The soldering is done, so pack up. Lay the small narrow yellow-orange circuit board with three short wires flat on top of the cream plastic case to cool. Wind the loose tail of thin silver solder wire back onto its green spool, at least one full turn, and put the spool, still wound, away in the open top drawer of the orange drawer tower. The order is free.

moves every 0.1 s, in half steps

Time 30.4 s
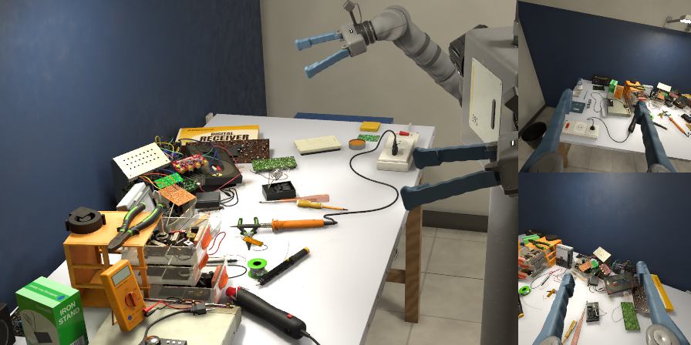C525 R517656761405531496487473595124e639693773 L545626505407526527528501596124e640685500

hold
Re509490505
Re523472512
Re535456519
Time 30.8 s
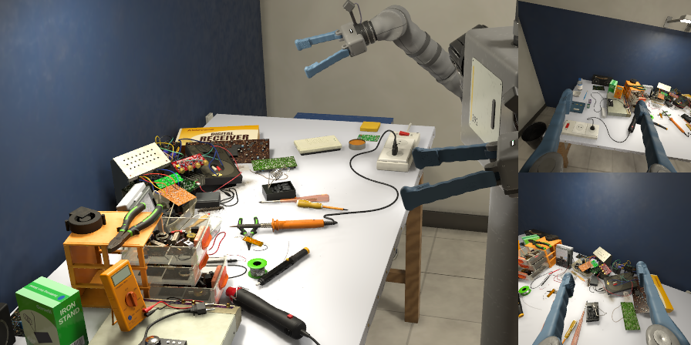C525 R517656761405531496487473595124e640692774 L545626505407526527528501596124e640685500

Re542446521
Re542440521
Re542438521
R500500500500500500460e539438518
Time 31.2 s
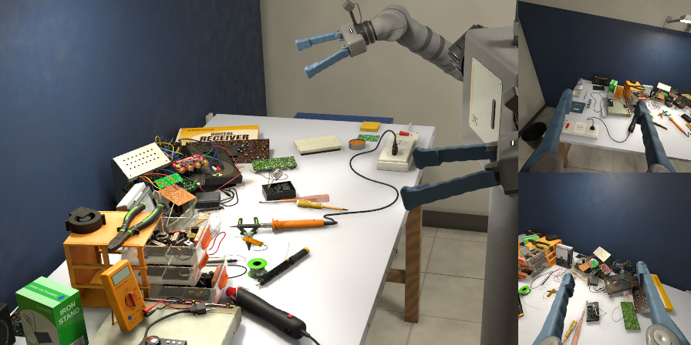C525 R517657762405532496487473595119e646683777 L545626505407526527528501596124e640685500

R492504486497494503460e527456512
R478510466493482510460e511484504
R463512438485470520460
R449512411474460531460
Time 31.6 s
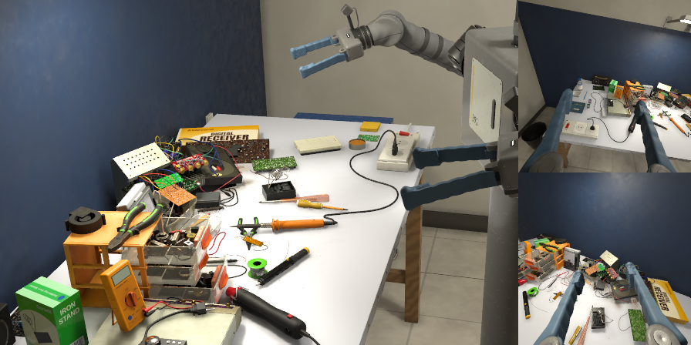C525 R513658755404526485479476595084e649679779 L545626505407526527528501596124e640685500

R442500395461458546460
R438484385449462558460
R437472399437474565470
R437468419426490566500
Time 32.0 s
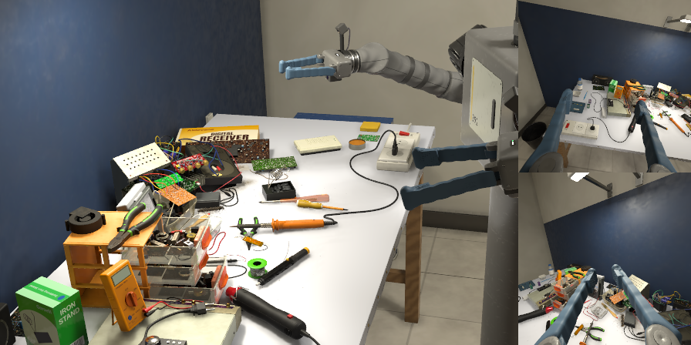C525 R504656739407490465465493593030e642693773 L545626505407526527528501596124e640685500

R441478446427504552500
R447494465437512535500e426628380
R455506478448516521500e433620359
R461514487454518514500e434616332
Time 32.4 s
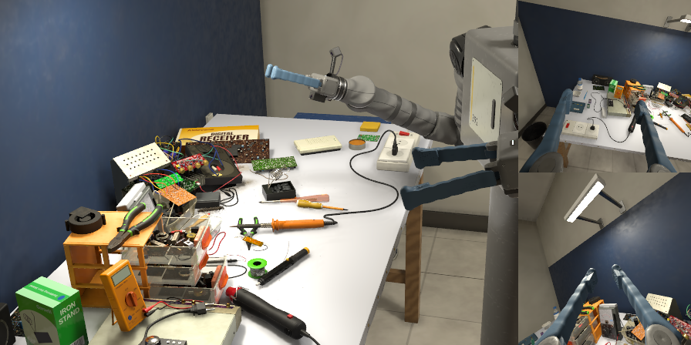C525 R495655734410461479470519593030e630715754 L545626505407526527528501596124e640684500

R460526489455522507500e430608299
R452550486456526495500e426594261
R446572482456528485500e421572231
R445594474455530474500e424540216
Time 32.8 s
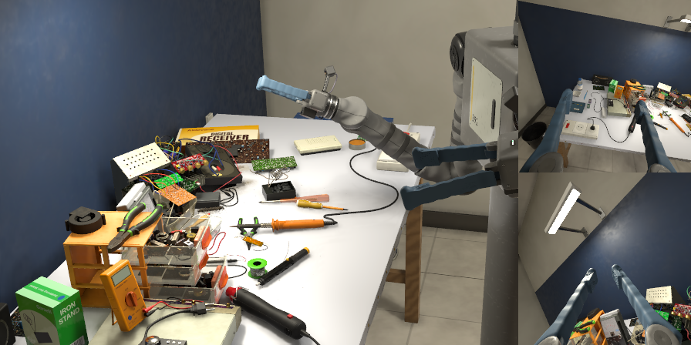C525 R488663732408461501483542589030e619731720 L545626505407526527528501596124e640684500

R447606465461528467500e437508237
R464584468472520471500e459492315
Re478488396
hold
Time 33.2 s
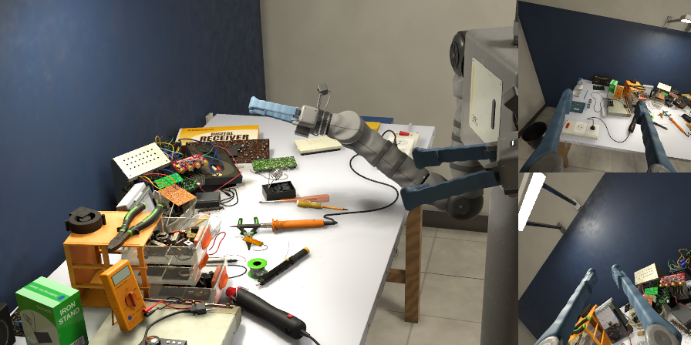C525 R482675727405475516499556583030e612732687 L545626505407526527528501596124e640684500

hold
hold
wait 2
R499498498
R498492496502498504500
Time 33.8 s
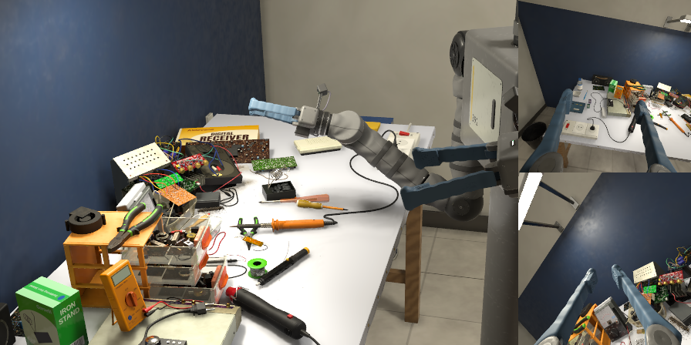C525 R482675727404476516500556583030e611731685 L545626505407526527528501596124e640685500

R498480490501498508500
R498468486501496513500
R499452478501496517500e491500504
R501438473502494523500e487500506
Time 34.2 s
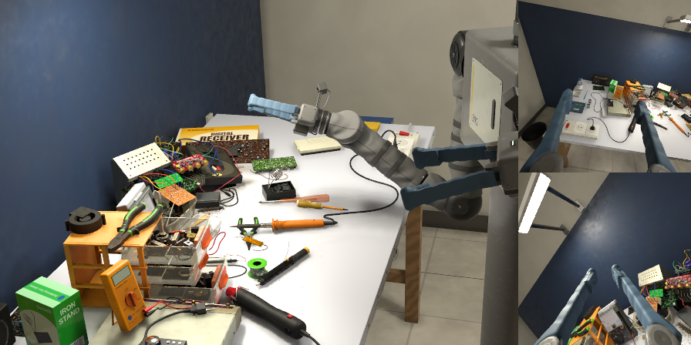C525 R482671725406470515495556583030e610732687 L545626505407526527528501596124e640685500

R504426470500494529500e484500509
R507416466498494534500e484500518
R511408466497494537500e482500523
R516404467493494538500e479500527
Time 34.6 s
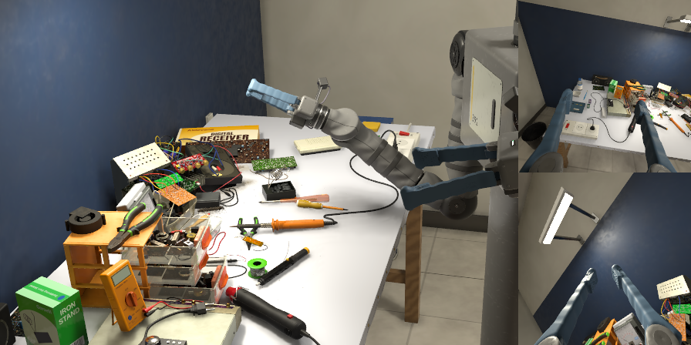C525 R483658720412455512484554582030e608732688 L545626505407526527528501596124e640685500

R522402471489494540500e478500529
R526404475486496541500e475500533
R529410481481496541500e474500536
R527420488476498539500e471498539
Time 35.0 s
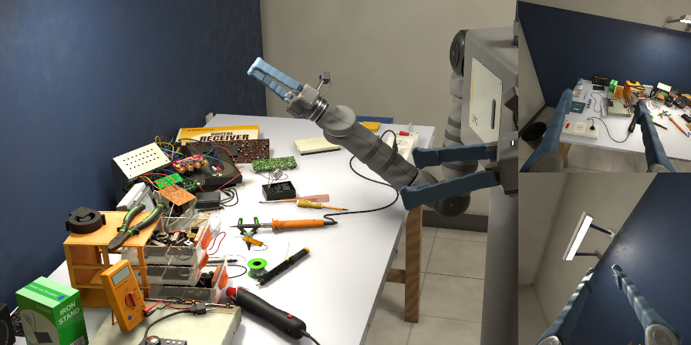C525 R487643716423438514470555578030e604731692 L545626505407526527528501596124e640685500

R523432496471498533500e470498542
R516450502468500525500e469496543
R504468509463500516500e467494543
R491490510462500508500e467492543
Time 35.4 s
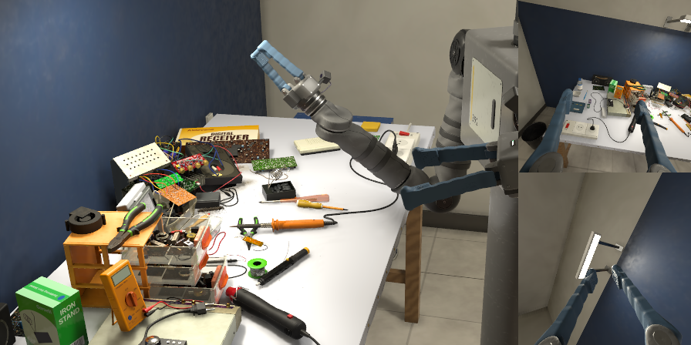C525 R490634715434429525460561568030e599731698 L545626505407526527528501596124e640685500

R477512508460500498500e466492542
R464534503461500487500e465490540
R451556493462500473500e465488540
R440576483466498463500e465488540
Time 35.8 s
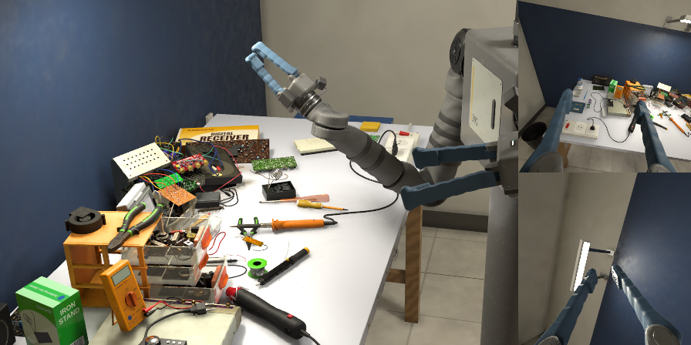C525 R485637716431439539463576553030e594729705 L545626505407526527528501596124e640685500

R433598468472496451500e465486540
R431616454478492442500e468486541
R435632443488490433500e470484540
R443644431496488427500e470484540
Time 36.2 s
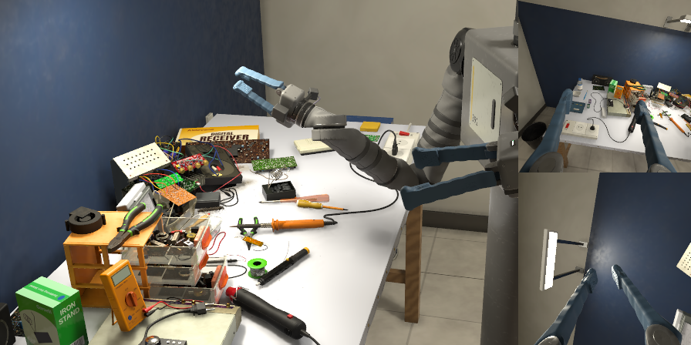C525 R475653711417466543485590541030e588727711 L545626505407526527528501596124e640685500

R455652424505486423500e470482540
R470658419512484420500e471482539
R486660421521482419500e471482537
R501660423527478418500e474482536
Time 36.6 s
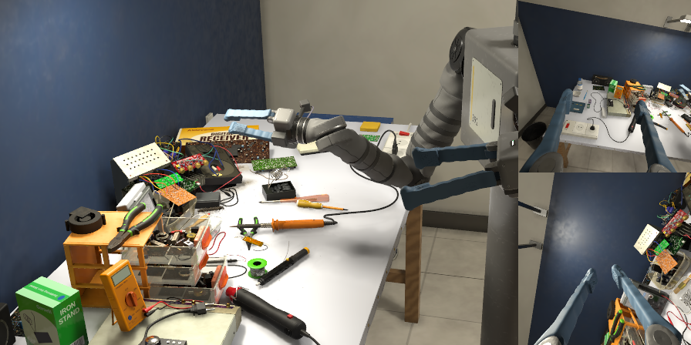C525 R469678698407501536519587546030e584724717 L545626505407526527528501596124e640685500

R515656430532476420500e476482535
R530648439536474423500e477482532
R541638449538474428500e479482531
R547626459540474432500e480482529
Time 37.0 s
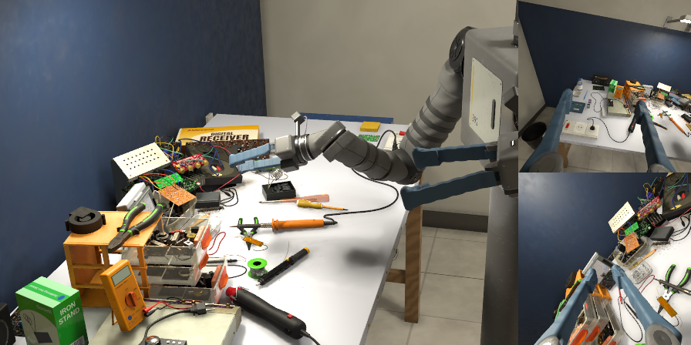C525 R472701688410533527543563565030e581722723 L545626505407526527528501596124e640685500

R552614468542474437500e481484526
R552602479540474443500e484484523
R551588486538474448500e486486522
R550576493533476452500e488488518
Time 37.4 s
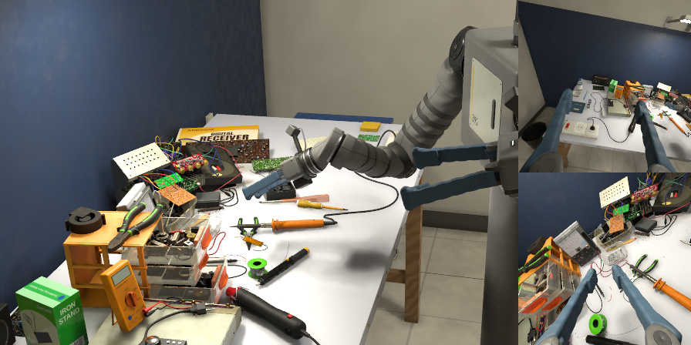C525 R481718684420554525547531582030e578719727 L545626505407526527528501596124e640685500

R545564497531478457500e489490516
R539552500528480465500e492490512
R533540501523484472500e493492510
R525532502517486479500e495494509
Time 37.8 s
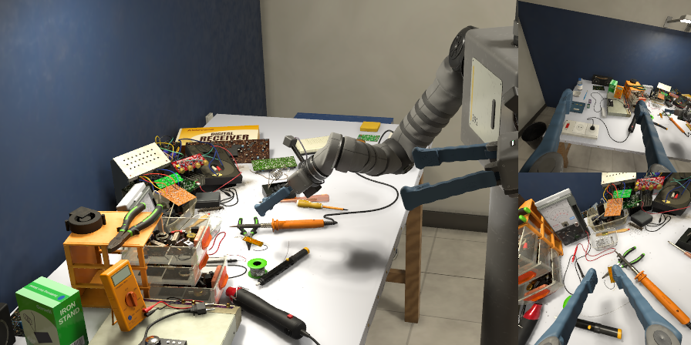C525 R487728683429565527541508591030e577717730 L545626505407526527528501596124e640685500

R519522503512490484500e496496506
hold
hold
hold
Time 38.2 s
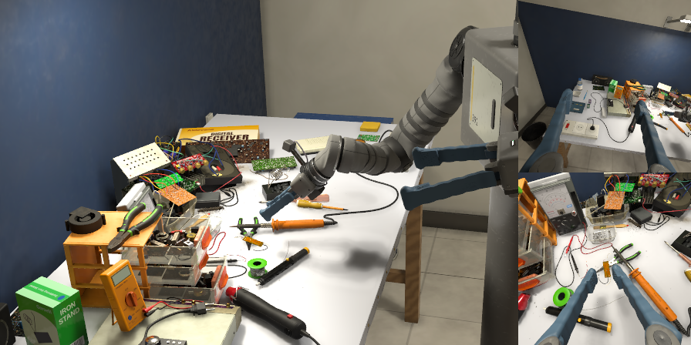C525 R490730684433569527538500593030e576717731 L545626505407526527528501596124e640685500

hold
R491514504
R479532512
R467554519
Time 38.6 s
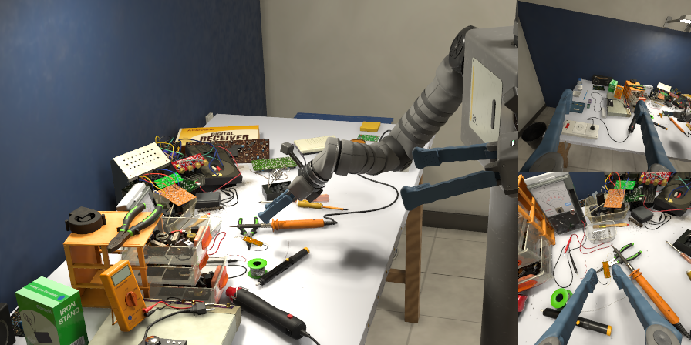C525 R488733684433569527538500593030e576716732 L545626505407526527528501596124e640685500

R458568523500498500500
R458578523
R462580519
R472570515
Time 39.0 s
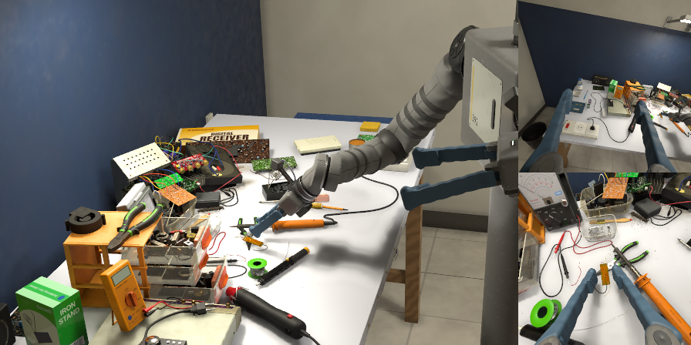C525 R481745688433569527537500593030e574713736 L545626505407526527528501596124e640685500

R482556508
R490534507
hold
hold
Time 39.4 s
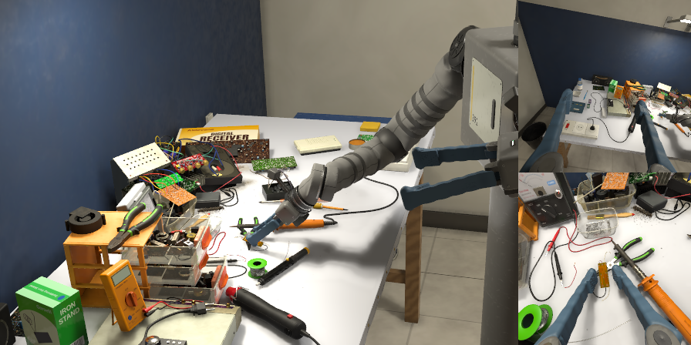C525 R480751689433569527537500593030e574712737 L545626505407526527528501596124e640685500

R500502500
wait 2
R499502498
R499506498
R498510496
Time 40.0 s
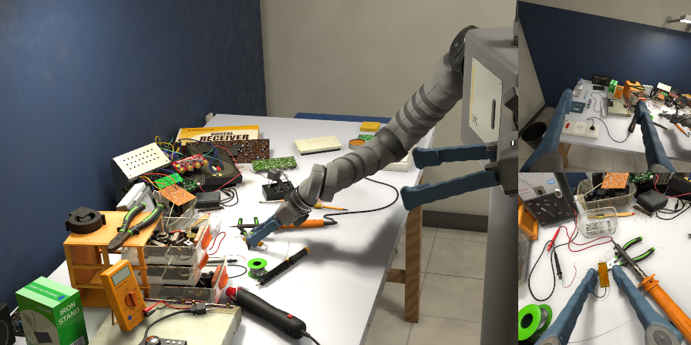C525 R480751689433569527537500593030e574712737 L545626505407526527528501596124e640685500

R499512498
R499512498499498498500
R500512500
R500500500500500500500
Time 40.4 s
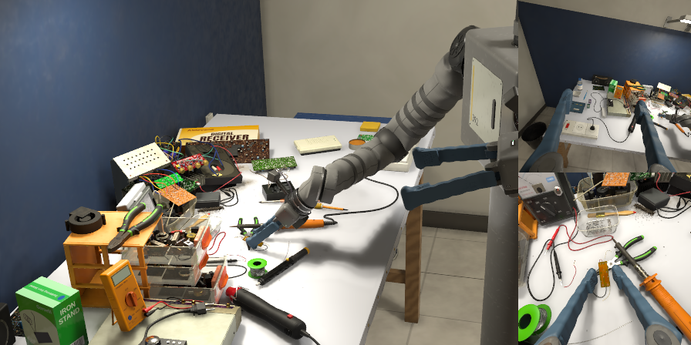C525 R479752688433569526536500593030e574712737 L545626505407526527528501596124e640685500

hold
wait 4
R500500500499500498485
hold
hold
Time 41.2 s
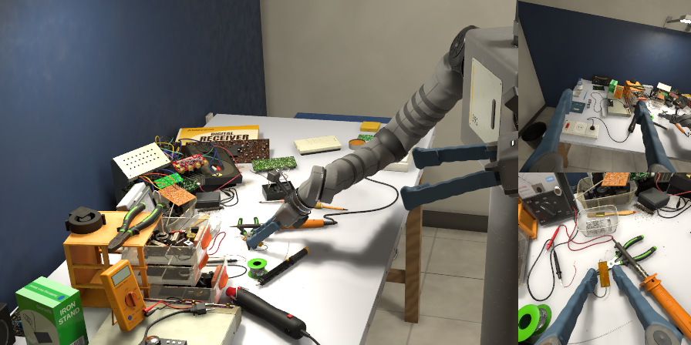C525 R479752688433569526537500593030e574712737 L545626505407526527528501596124e640685500

hold
hold
hold
hold
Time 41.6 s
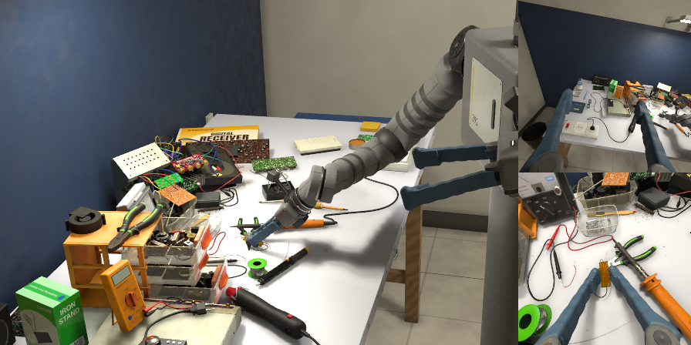C525 R479752688433569526537500593017e574712737 L545626505407526527528501596124e640685500

hold
hold
Le483508501
Le467514504
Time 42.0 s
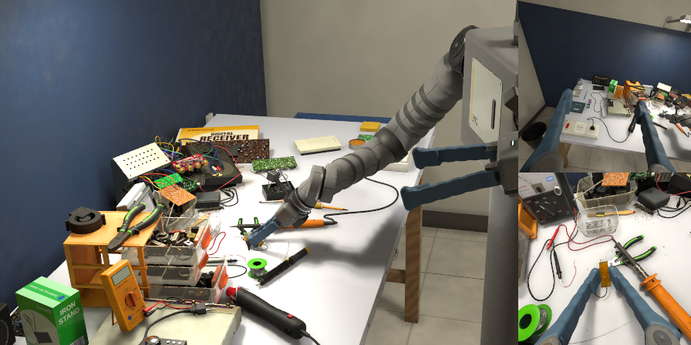C525 R479752688433569526537500593017e574712737 L545626505407526527528501596124e639685500

Le454518505
Le450518507
R500498500 L499502503500500500460e450516507
R502484499 L492512517498500496460e461512506
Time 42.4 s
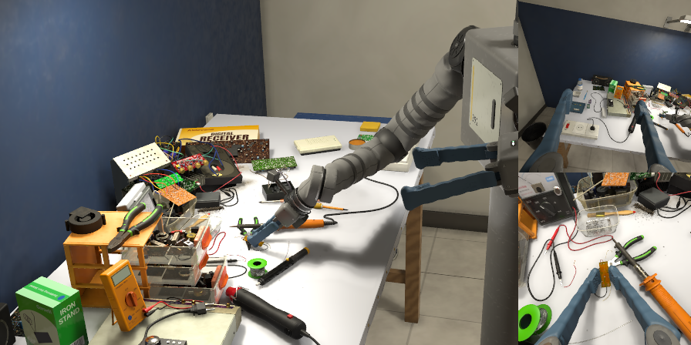C525 R479752688433569526537500593017e574712737 L545626505407526527528501596124e632688501

R504462498 L484524538496502491460
R507432501 L472542565493502485500
R511408504499502498500 L461556585492504482460
R514406516 L459558589491504480465
